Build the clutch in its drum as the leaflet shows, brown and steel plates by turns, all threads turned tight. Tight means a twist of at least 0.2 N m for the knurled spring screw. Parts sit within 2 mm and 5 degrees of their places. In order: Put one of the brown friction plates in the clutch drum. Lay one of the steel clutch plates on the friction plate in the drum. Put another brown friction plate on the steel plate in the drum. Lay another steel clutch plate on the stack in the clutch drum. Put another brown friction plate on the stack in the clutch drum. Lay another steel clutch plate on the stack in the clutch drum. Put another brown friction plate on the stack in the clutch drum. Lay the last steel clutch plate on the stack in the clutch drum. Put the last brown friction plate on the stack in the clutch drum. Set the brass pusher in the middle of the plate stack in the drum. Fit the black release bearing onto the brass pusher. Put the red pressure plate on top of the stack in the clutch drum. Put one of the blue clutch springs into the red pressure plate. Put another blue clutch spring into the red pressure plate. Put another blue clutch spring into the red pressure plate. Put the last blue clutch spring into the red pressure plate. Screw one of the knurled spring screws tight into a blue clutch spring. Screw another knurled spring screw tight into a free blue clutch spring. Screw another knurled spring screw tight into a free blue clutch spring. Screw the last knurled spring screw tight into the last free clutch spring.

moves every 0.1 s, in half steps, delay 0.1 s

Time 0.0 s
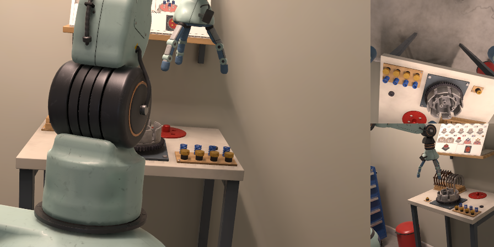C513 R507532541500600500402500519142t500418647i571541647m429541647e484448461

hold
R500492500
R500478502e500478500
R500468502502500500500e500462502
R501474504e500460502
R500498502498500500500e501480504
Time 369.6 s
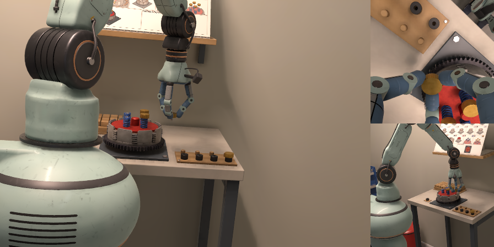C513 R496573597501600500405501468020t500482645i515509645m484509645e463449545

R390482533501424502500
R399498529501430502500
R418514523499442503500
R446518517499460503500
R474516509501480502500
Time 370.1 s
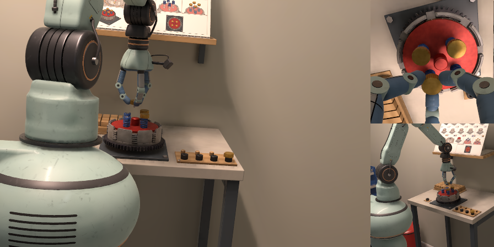C513 R469570604501600499444500417020t500482645i515509645m484509645e452447545

R493508503t500507497i492496497m508493496
Rt500505498i494497498m506495497
hold
R500500500
hold
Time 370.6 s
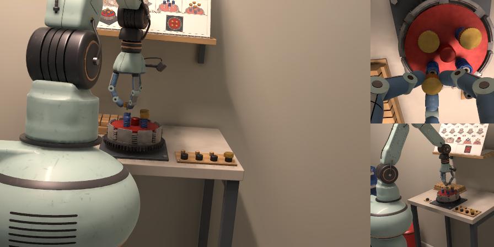C513 R466572605500600500452500413021t500481646i516509646m484509646e452448546

R500504500499500498500
R502508499498500495500
R500510500496500495500
R500510500
R500508500
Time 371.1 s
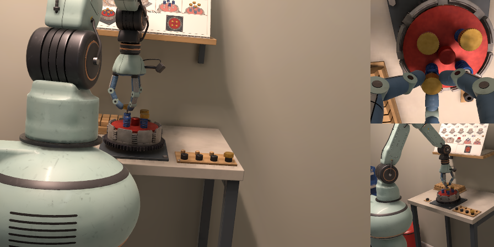C513 R466574605503600498451499413021t500481646i516509646m484509646e451449548

R502508499
R500506500500504500500
R500504500500510500500
R500502500500538500500
R500502500500580500500
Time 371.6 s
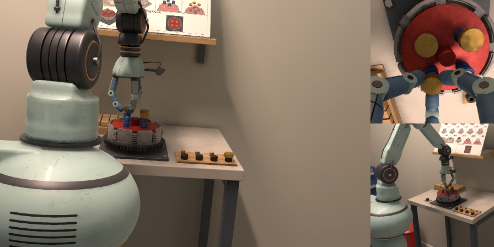C513 R466575605502600498446499416021t500481646i516509646m484509646e452450549

R500502500500608500500
R500502500500616500500t500506497i493496496m507494496
R502502499500616500500t500508497i492495496m508493496
R502502499498616501500t500509496i491495495m509492495
R502502499498616501500i490494495m510492494
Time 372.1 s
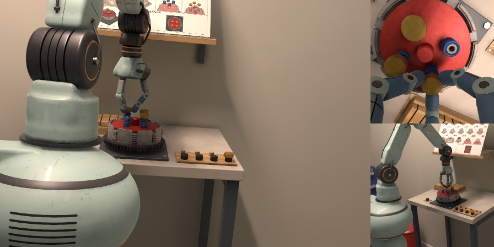C513 R466575605499600497400499501021t500482645i516509645m484509646e452450550

R502502499500616500500
R502502499500618500500
R502502499498616501500
R502502499498618501500
R501502497500618500500
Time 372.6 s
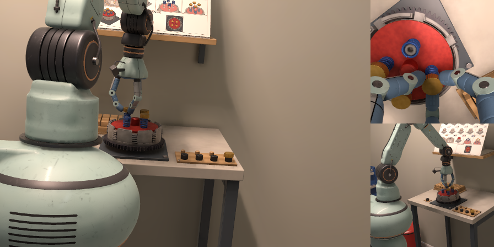C513 R466576605496600498454500589020t500482645i516509645m484509645e453450549

R501502497500616500500
R501502497500614500500
R501502497500614500500
R501500497500616500500i489495495
R499502498500618500500m508491496
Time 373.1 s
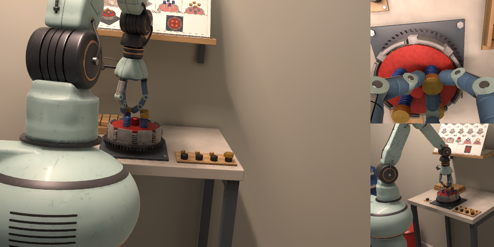C513 R466576605497600502548500588020t500482645i516509645m485509645e453449548

R499502498500616500500
R499500498500618500500
R499502498500616500500
R499502498500616500500
R499502498500616500500
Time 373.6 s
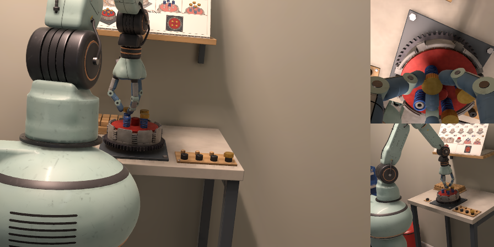C513 R466576605501600504599500486020t500482645i516509645m485509645e452449547

R499502498500614500500
R499502498500616500500
R500502500498616501500
R498502501498618501500
R498502501500592500500
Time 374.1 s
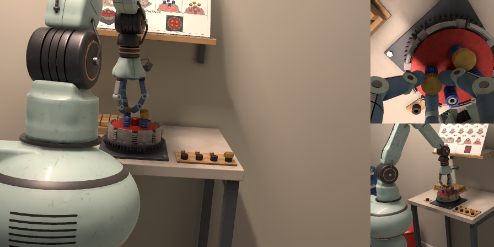C513 R466576605503600501545500411020t500481645i516508645m484508645e451449548

R500502500500544500500
hold
hold
R500496500501492502500t500507497i492497496m507494496
R500490500501476506500t500502499i497499499m502498499
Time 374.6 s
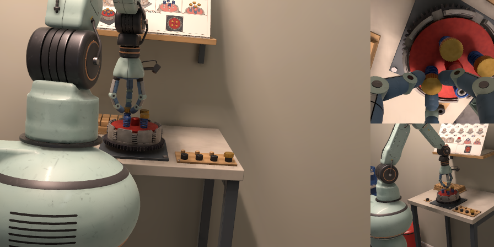C513 R466576605503600500504499400020t500481645i516509645m484508646e451449549

R500486500500440504500t500499500i501500500m499501500
R500482500499402503500t500497500i503501500m498502500
R498488501500384500500t500495500i505501500m497503500
R500498500500384500500t500495500i506503500m495504500
R500502500500382500500t500496501i505503501
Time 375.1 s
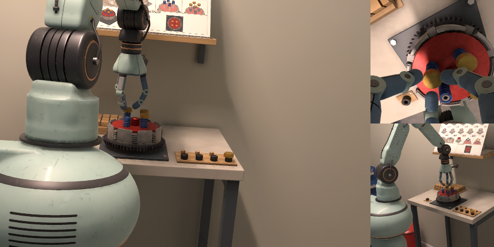C513 R466573605501600500571500430029t500477646i519510646m481510646e452448547

R500500500498382501500
R500500500498384501500m498501501
R500500500500384500500t500499500
R500500500500380500500i501501500
R500500500500382500500
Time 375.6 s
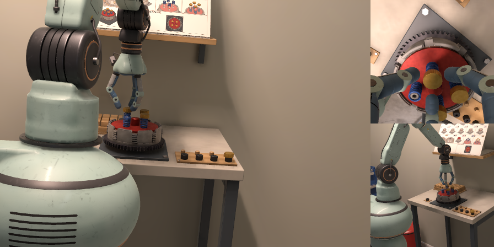C513 R466573605500600500598500521037t500474647i523513646m477513647e452448547

R500500500500382500500
R500500500500382500500
R500500500498380501500
R500500500498384501500
R500500500500384500500
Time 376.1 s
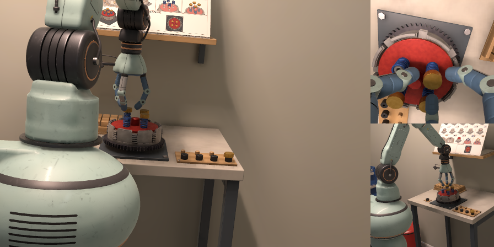C513 R466573605500600500514500599038t500473647i524513646m477513647e452448547

R500500500500382500500
R500500500500382500500
R500500500500384500500
R500500500500382500500
R500500500500380500500m501500500
